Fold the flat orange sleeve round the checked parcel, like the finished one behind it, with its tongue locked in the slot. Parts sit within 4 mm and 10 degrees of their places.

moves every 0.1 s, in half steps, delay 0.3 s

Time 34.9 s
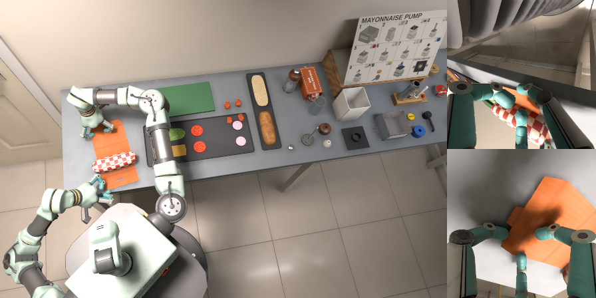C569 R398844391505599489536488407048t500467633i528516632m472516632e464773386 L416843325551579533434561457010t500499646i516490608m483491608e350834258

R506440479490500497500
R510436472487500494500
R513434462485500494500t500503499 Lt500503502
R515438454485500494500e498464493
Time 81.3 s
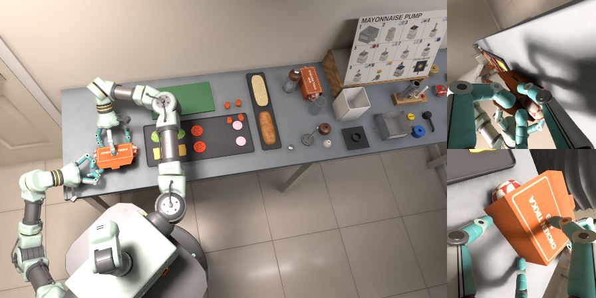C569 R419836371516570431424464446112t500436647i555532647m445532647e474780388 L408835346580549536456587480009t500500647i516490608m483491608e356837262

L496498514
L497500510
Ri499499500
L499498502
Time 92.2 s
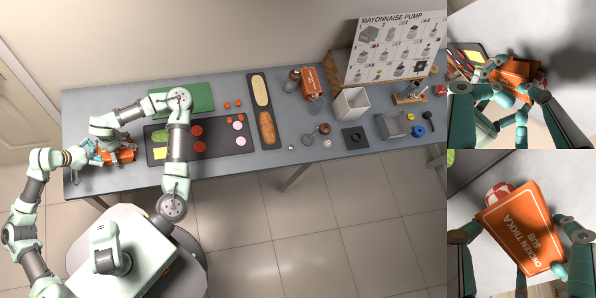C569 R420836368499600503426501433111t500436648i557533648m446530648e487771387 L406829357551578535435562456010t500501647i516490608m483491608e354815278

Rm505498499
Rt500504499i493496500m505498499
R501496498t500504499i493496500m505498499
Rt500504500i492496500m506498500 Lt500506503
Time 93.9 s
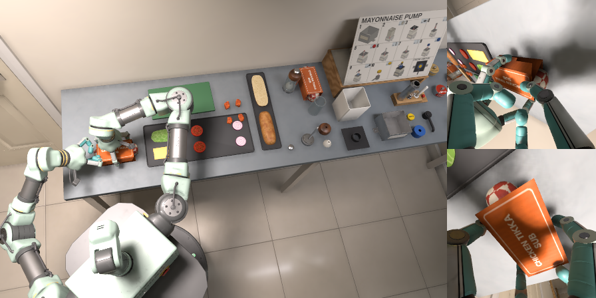C569 R419836368499600503426501433108t500439647i556532647m447529647e487770387 L406825355551579534435562456012t500505649i516490608m483491608e353812278

Rt500501500i497499500m501500500
R501498498494500498500
R500496500488500497500i497499501
R500494500485500496500t500501500i497499501
R500494500485500496500
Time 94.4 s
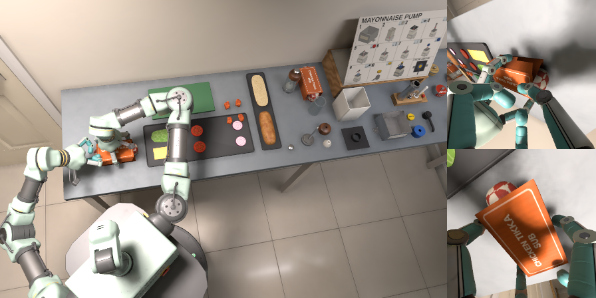C569 R419836368499600503426501433109t500438647i555532647m446530647e487771387 L406825355551579534435562456009t500500647i516490608m483491608e353812278

Ri496498500
hold
R501496498
Rm502500500
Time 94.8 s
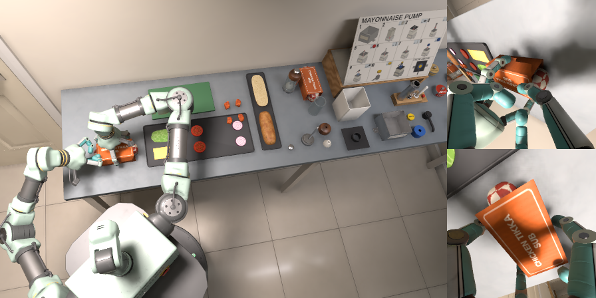C569 R419835368501600495426497433108t500439647i555532647m446530647e487771387 L406825355551579534435562456009t500500647i516490608m483491608e353812278

Rt500501500i496498501
Rt500500501i497499501m502501500
R501500496506500502500 L499502498
R501502496515500504500 L499506498
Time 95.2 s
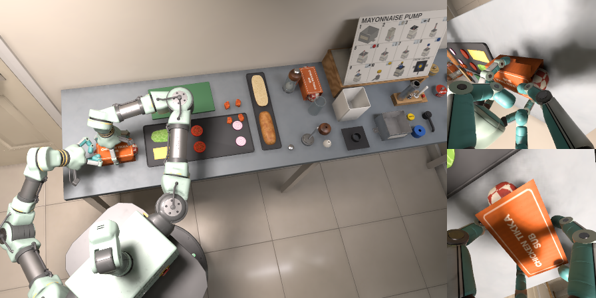C569 R419835368501600494426497433108t500439647i554531647m446529647e487771387 L406825355551579534435562456009t500500647i516490608m483491608e353812278

R500504494522500504500t500500499i498499500 L499510496
R500504494524500504500t500500499 L501512496
R500504494522500504500 L501512496
R502502494519500505500 L501512498
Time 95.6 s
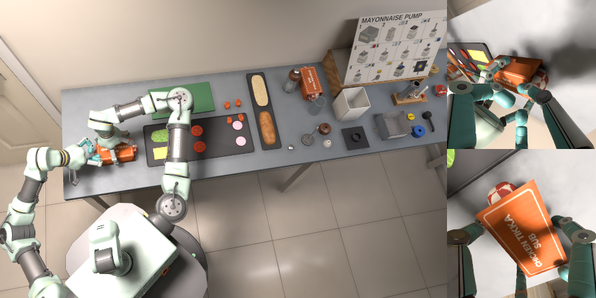C569 R420836368500600499426499433108t500438648i554532648m446530647e487771387 L406826355551579534435562456009t500500647i516490608m483491608e353813278

R501502496515500504500m500500501
R501500496512500503500i501500500m502500500 L501500498
R501500496504500499500t500503500i497498500m504498500 L501494498
R501498498498500499500t500507500i493495500m508496500 L501486498
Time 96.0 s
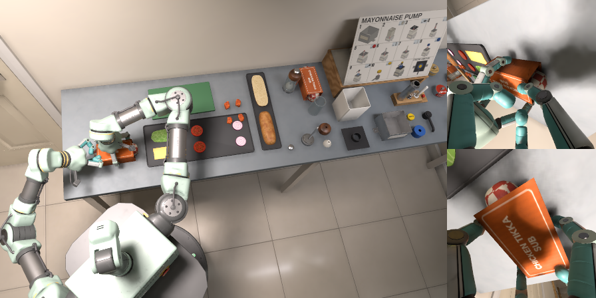C569 R419837368497599511426505433108t500438647i554532647m447530647e486770387 L406828355551579534435562456010t500499646i516490608m483491608e353815277

R500496500492500498500t500506500i492495500 L501482498
R499492502488500497500t500505500i491495500m506497500 L501480498
R499492502486500496500t500504500i491495500m505498500 L501484496
R499492502486500498500i494497500m504499500
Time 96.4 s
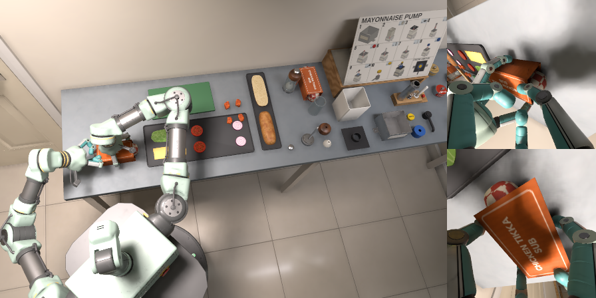C569 R419837368497599513426506433102t500442647i553531647m450528647e485770387 L406827355551579534435562456009t500500647i516490608m483491608e353814278

R500492500490500499500t500501500i497499500m503501500 L501496496
Rt500502500i498499500 L501502496
R499496498500500500500t500501500m502501499 L501506498
R499498496504500501500i499499500m500500499 L501506496
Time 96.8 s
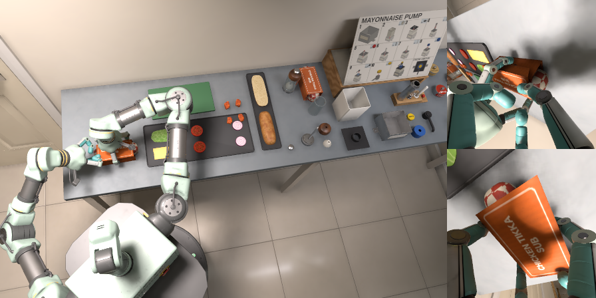C569 R419836368499600505426502433095t500445647i550529647m453527647e487771387 L406825355551579534435562456009t500500647i516490608m483491608e353813278

R499498496508500500500 L499506498
R501498496510500501500t500499500i499500500
R501498496510500503500i499500500 L501504498
R501500496510500503500m500501500 L501504498
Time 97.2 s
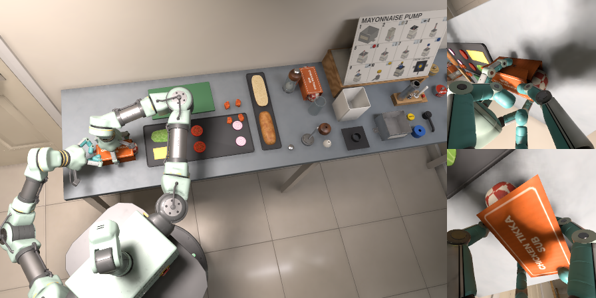C569 R419836368499600505426502433096t500445647i551529647m453527646e486771387 L406826355551579534435562456010t500499647i516490608m483491608e353813278

R501500496510500503500
R501500496508500500500 L501504498t500504502
Ri499499500 L501506498
Lt500505503
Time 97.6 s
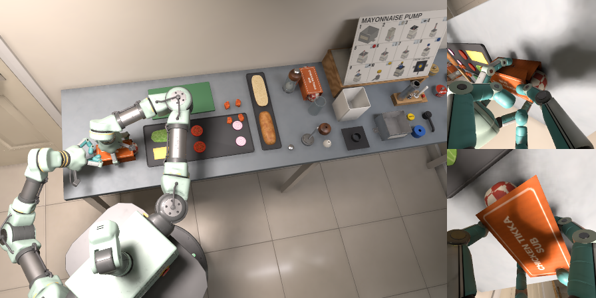C569 R419836368497599511426505433098t500444647i551530647m452527646e486770387 L406827355551579534435562456011t500497645i516490608m483491608e353814277

Rm499501500 L501508498t500506503
R501498498500500500500 L502508499t500507504
R501496498496500499500 L502508499t500508504
R501494498492500500500i499499500
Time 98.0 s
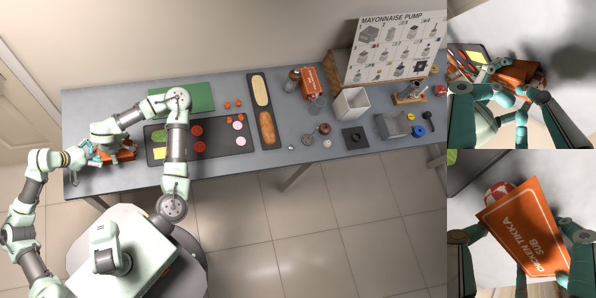C569 R419837368497599513426507433098t500444647i552530646m452527646e485770387 L406827355551579534435562456012t500496645i516490608m483491608e353814277

R500492500488500499500 L501506498t500509505
R500494500488502499500 Lt500509505
Lt500509505
Lt500510505
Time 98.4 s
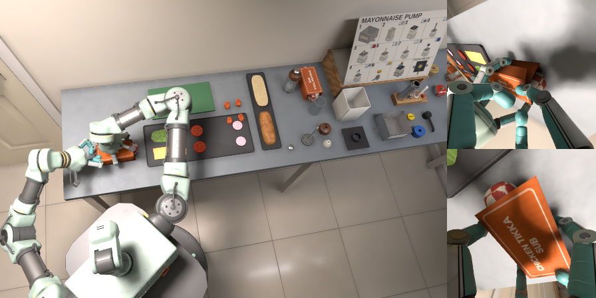C569 R419837368498599511426505433099t500444647i553530647m451528646e486771387 L406828355551579534435562456011t500498645i516490608m483491608e353815277

hold
hold
Ri498499500 L501498498t500511505
Rt500495500i501501500m496503500 L501492496
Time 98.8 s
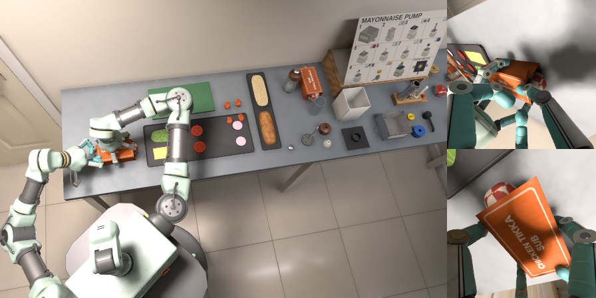C569 R419836368498600506426503433100t500444647i553530646m451528646e486771387 L406828355551578535435562456011t500498646i516490608m483491608e353815277

R500494500t500489500i505503500m491506500 L496478493t500512505
Rt500487500i507504500m489507500 L488466484
R500492500i506504500 L469450469t500507503
R499490498i503502500 L450440455t500497499
R501482498 L431436442t500492497e448468461
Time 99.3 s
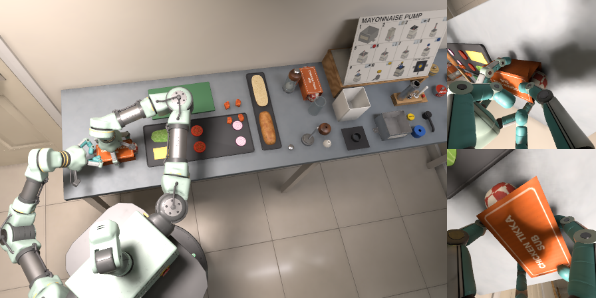C569 R419836369498600506426503433116t500434647i558533647m444533647e486771387 L405826355551579534435562456014t500508650i516490608m483491608e352813277

R501472498m499500500 L419440432t500492497e443470449
R501448498 L416448429t500495498e445476443
R501426498 L420456430499500502500
R499400498e499444489 L435468443t500499499
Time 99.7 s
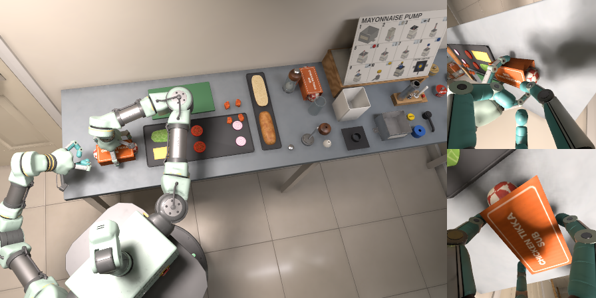C569 R419834369498600506426503433124t500430647i561535647m440535647e487770387 L395816346551579535435562456011t500503648i516490608m483491608e344808271

R501384496e500434485 L451478458
R501378496e498430483 L473488476
R503382497
R501402498
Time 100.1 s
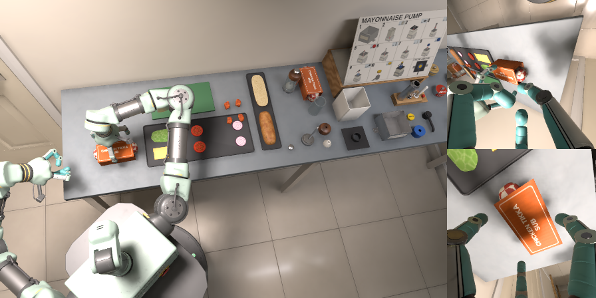C569 R419819369498600506426503433124t500430647i561535647m439535647e487761386 L383810336551579535435561456009t500500647i516490608m483491608e336804261

R501424498
R499454496
hold
hold
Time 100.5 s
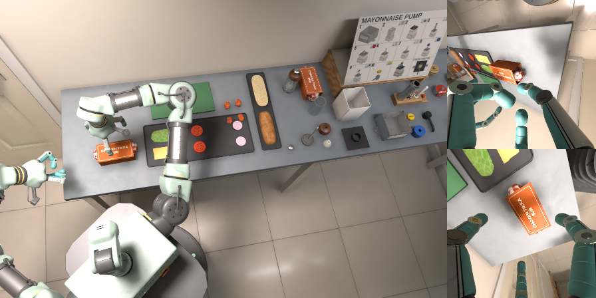C569 R419801369498600506426503433124t500430647i561535647m439535647e488751383 L381809335551579534434561456009t500500647i516490608m483491608e335804260

hold
R501498498
hold
hold
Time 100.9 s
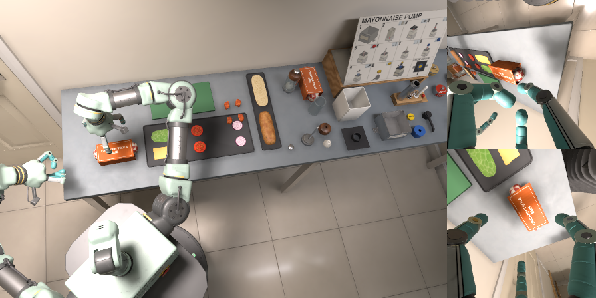C569 R419799369498600506426503433124t500430647i561535647m439535647e488750382 L381809335551579534434561456009t500500647i516490608m483491608e335804260

hold
hold
hold
hold
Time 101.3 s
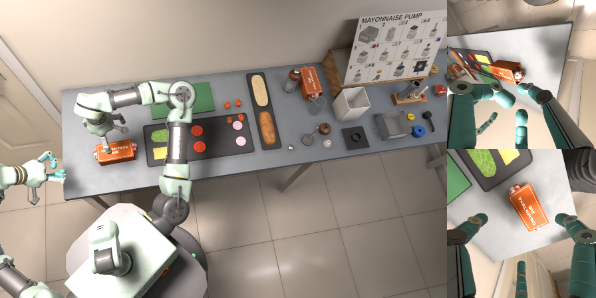C569 R419799369498600506426503433124t500430647i561535647m439535647e488750382 L381809335551579534434561456009t500500647i516490608m483491608e335804260

hold
hold
hold
hold
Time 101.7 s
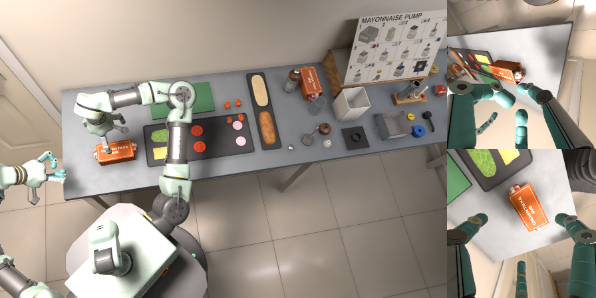C569 R419799369498600506426503433124t500430647i561535647m439535647e488750382 L381809335551579534434561456009t500500647i516490608m483491608e335804260

done
